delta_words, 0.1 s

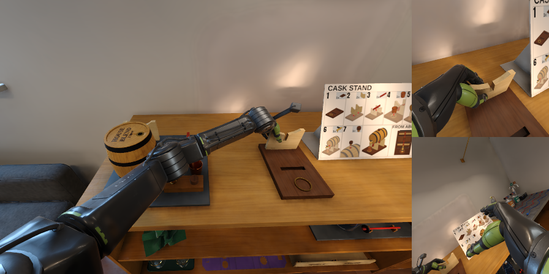R 554 145 5, -32 16 93, 83 -42 36, 96, tips 15 -12 123, 21 106 124, 4 106 125, -13 107 122, -28 104 102. L 295 405 511, 57 82 0, -8 5 -100, 13, tips 15 -31 125, 22 -60 126, 4 -59 125, -13 -56 121, -27 -55 109. Base. Head 18 38. Camera 487, 0 62 78, 100 0 0

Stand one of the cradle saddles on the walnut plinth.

R right 0 tipaway 0 L right 0 open 25t500515499i500482499m500484500r500486500l500479500 E500500
